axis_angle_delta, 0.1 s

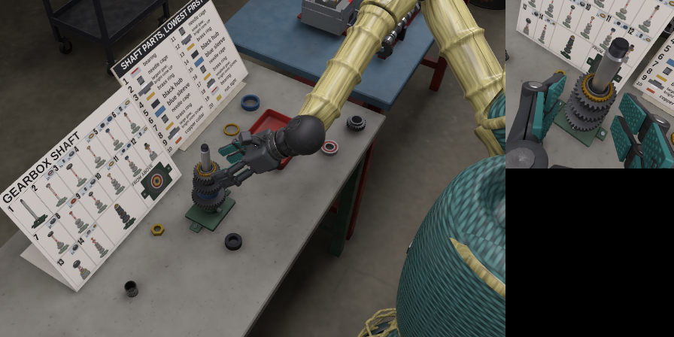R 638 136 204, 68 37 -64, 48 -88 0, 66. Base. Camera 48 746 1223, 41 -49 -77, -77 -64 0

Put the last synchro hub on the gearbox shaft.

position: -1.4 1.1 -2.5; rotation: 0.00 0.00 -1.00 7.4; gripper: 6.2
base: 0.0 0.0 0.0
